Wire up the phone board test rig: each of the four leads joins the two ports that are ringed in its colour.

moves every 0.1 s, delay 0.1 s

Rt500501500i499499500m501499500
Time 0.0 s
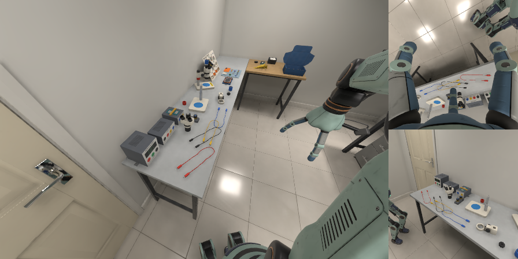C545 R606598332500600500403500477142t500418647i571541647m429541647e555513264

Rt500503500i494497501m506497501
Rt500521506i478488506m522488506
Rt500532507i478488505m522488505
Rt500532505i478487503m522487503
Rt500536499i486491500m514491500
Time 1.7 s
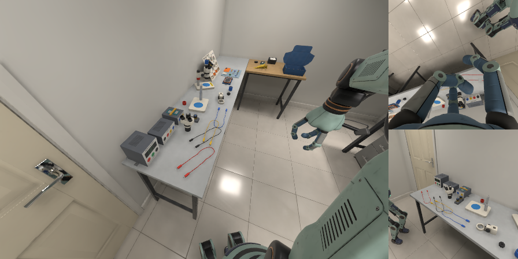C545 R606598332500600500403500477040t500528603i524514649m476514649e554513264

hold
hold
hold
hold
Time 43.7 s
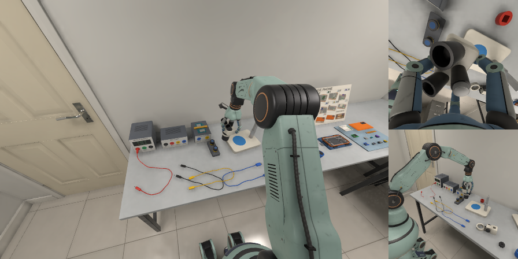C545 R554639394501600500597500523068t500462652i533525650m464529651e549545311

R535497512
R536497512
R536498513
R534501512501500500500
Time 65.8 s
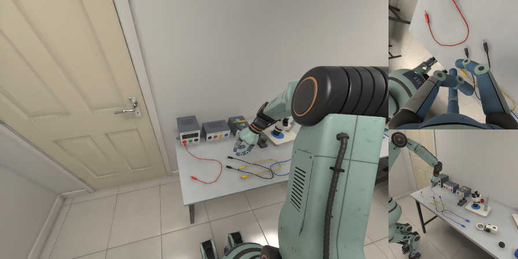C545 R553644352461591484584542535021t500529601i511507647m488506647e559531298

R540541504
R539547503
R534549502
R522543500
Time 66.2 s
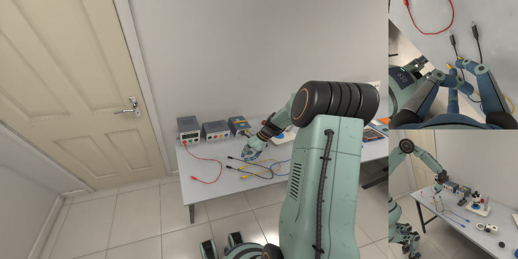C545 R570662353461590483584543534021t500529602i511507647m488506647e569543307

R509533498t500500499
R502519498
R500506499
hold
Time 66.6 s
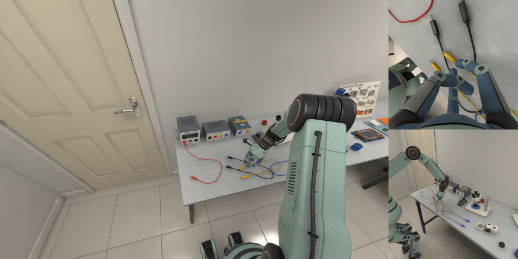C545 R576676352461590484584543535021t500529602i511507647m488506647e574552312

hold
R500500500t500499499
R499502499500501500500
R497503498
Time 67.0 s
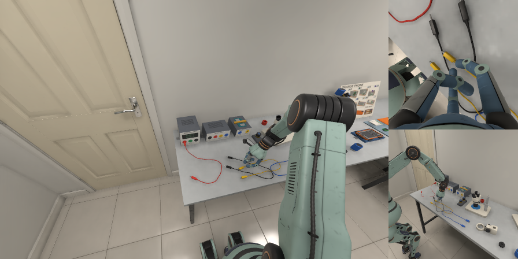C545 R576677352461591484584542535020t500528601i511507647m488506647e574552313

R497504498t500500501
R497504499t500501500
R497505498500501500500t500500498
R497504498t500499499
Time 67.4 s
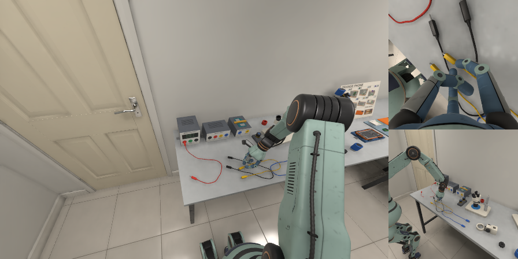C545 R575678352461591484584542534020t500528601i511507647m488506647e574553313

R498504499t500499499
R499504500t500499499
R499505500t500500499
R500504500
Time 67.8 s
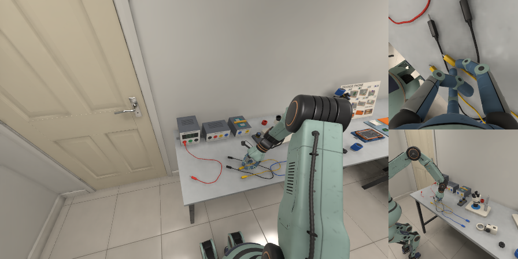C545 R574680351461591484584542533020t500527599i511507647m488506647e574553313

R500504500t500500501
R500504500t500500501
R500505500t500501502
R500504500t500501501
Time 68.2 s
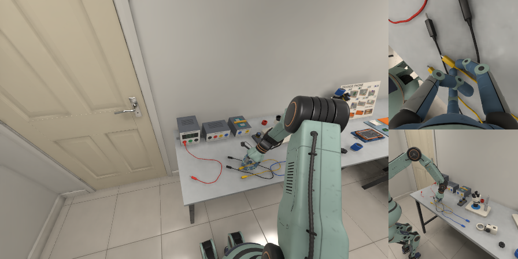C545 R574682351461591484584542533020t500527600i511507647m488506647e574555314

R500500500t500500498m500502500
Rt500499499i501502501m500504501
Rt500499499i501503501
Rt500499499i501502500
Rt500500499
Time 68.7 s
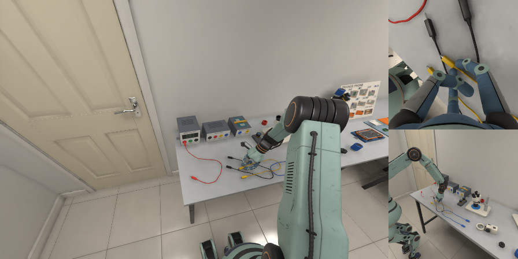C545 R574682351461591484584542533020t500527599i511506647m489507646e574555314

Ri501501501m499502501
Rt500501501i495497499m499501500
Ri496497500m505497499
Rt500501502
Rt500500501i495496498m505497499
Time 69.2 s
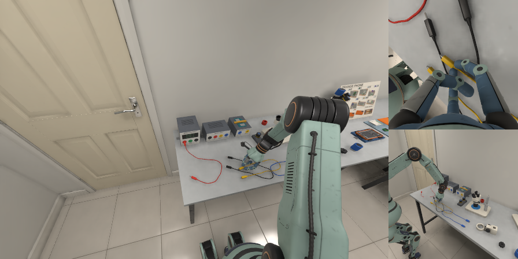C545 R574682351461591484584542533017t500528599i509505646m490506646e574555314

Rt500499499i493496497
Rt500499499i491496495m504498498
Rt500499499i490497495
Rt500500499i490499495
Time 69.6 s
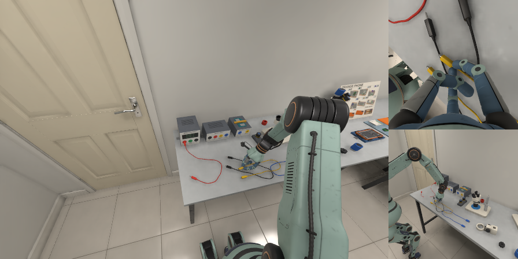C545 R574682351461591484584542533014t500527599i507502645m490504647e574555314

Ri489500495
hold
hold
R501488501
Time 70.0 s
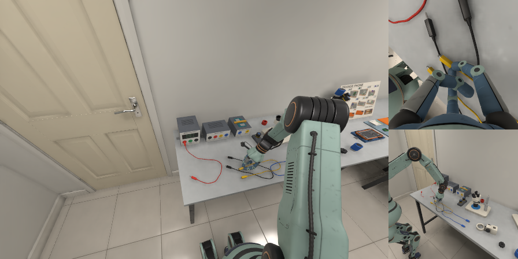C545 R574682351461591484584542533013t500527598i503502644m489504647e574555314

R503475503500503500500
R506470506500512500500
R509470509500520500500
R512473513500525500500
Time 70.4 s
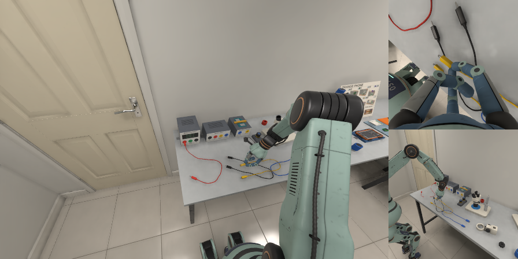C545 R576672353459591489588542523013t500527598i503503644m488504647e574550311

R513479516500526500500
R516482519500527500500
R517485521500528500500
R517489521500527500500
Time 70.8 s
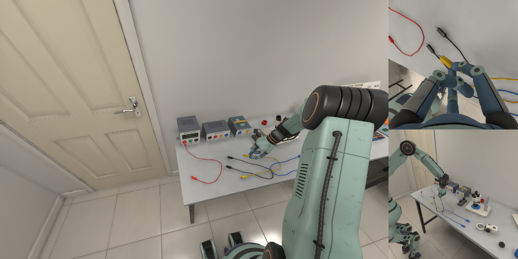C545 R582663361459591506590542487013t500527598i503503644m488504647e575543305

R517492522500527500500
R517494523500527500500
R517496525501527500500
R516500525501526500500
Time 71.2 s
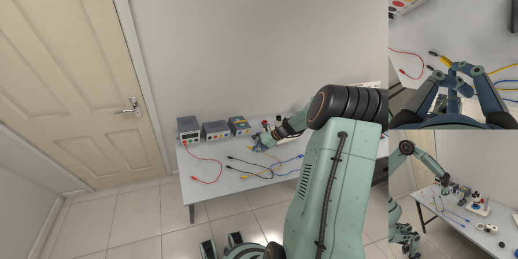C545 R589659372464591522577542452013t500527598i503503644m488504647e577543304

R516502525500527500500
R516504525500528500500t500499499i501500500
R514506525500527500500
R512509526500527499500i501499500
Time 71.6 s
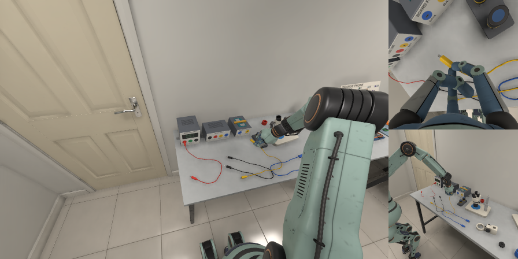C545 R596660381474591533556542428013t500527597i504502644m489504647e577545305

R511513527500526499500i499499498
R508519530501521499500t500501501i497498497m504499498
R505524532501515500500t500501502i495499497m504498499
R499518532500508500500
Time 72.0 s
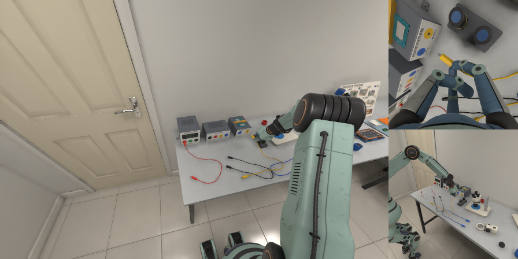C545 R601666394488591540526542413011t500526597i506502644m492503645e577551311

R496508528
R496502516
hold
R500500500
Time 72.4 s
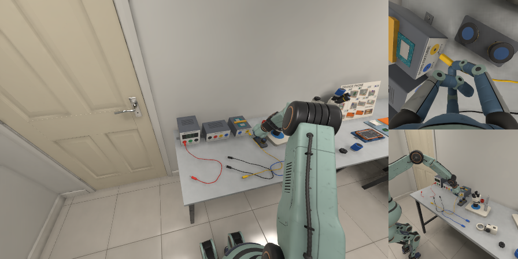C545 R600671405491591540520542411011t500527599i506502644m493501646e576560316

hold
hold
hold
hold
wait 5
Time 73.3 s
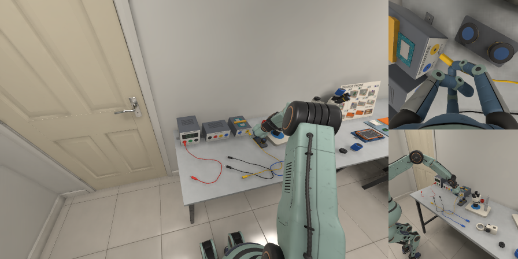C545 R600671405491591541520542411011t500527599i506502644m493501646e576560317

hold
hold
hold
hold
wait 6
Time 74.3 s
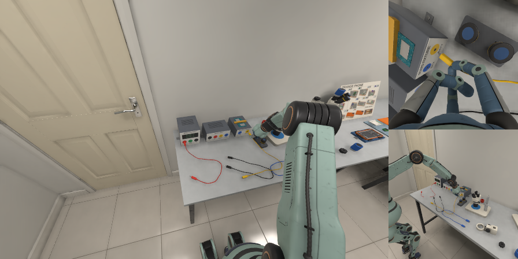C545 R600671405491591541520542411011t500527599i506502644m493501646e576560317

hold
hold
hold
hold
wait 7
